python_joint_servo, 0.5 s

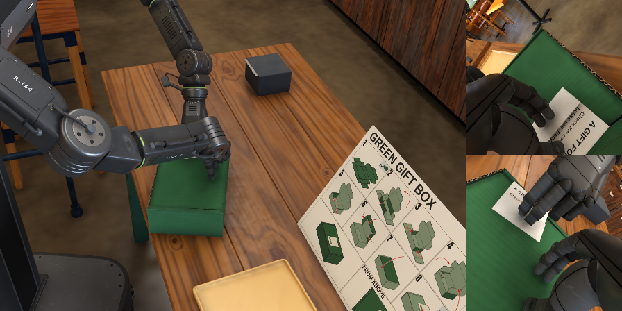R joints 50 17 -79 61 89 -45 -64, 507 4 872, 7 1 -100, -1 100 0, 26, tips 12 20 104, 20 58 105, 5 58 105, -8 34 56, -18 33 50. L joints 53 39 -94 85 95 -33 -60, 447 94 873, 7 -1 -100, -1 100 -1, 24, tips 13 -21 104, 20 -58 105, 5 -57 105, -8 -34 55, -18 -33 50. Torso joints 891. Base. Camera 604 -988 1759, -4 76 -64, 100 7 3
right.servo_j([0.869, 0.297, -1.377, 1.072, 1.557, -0.785, -1.115])
right.gripper.move(0.026)
right.move_thumb(0.012, 0.020, 0.104)
right.move_index(0.020, 0.058, 0.105)
right.move_middle(0.005, 0.058, 0.105)
right.move_ring(-0.008, 0.034, 0.056)
right.move_little(-0.018, 0.033, 0.050)
left.servo_j([0.933, 0.679, -1.632, 1.484, 1.652, -0.582, -1.043])
left.gripper.move(0.024)
left.move_thumb(0.013, -0.021, 0.104)
left.move_index(0.020, -0.058, 0.105)
left.move_middle(0.005, -0.057, 0.105)
left.move_ring(-0.008, -0.034, 0.055)
left.move_little(-0.018, -0.033, 0.050)
torso.move(0.891)
base.move(0.000, 0.000, 0.000)

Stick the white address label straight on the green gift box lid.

right.servo_j([0.866, 0.292, -1.376, 1.057, 1.560, -0.785, -1.126])
right.move_thumb(0.012, 0.020, 0.105)
right.move_index(0.020, 0.059, 0.105)
right.move_middle(0.005, 0.059, 0.105)
left.servo_j([0.932, 0.671, -1.634, 1.470, 1.651, -0.588, -1.043])
left.gripper.move(0.016)
left.move_thumb(0.013, -0.029, 0.102)
left.move_index(0.020, -0.056, 0.105)
left.move_middle(0.005, -0.054, 0.104)
left.move_ring(-0.008, -0.034, 0.053)
left.move_little(-0.018, -0.033, 0.048)
base.move(0.000, 0.000, -0.001)
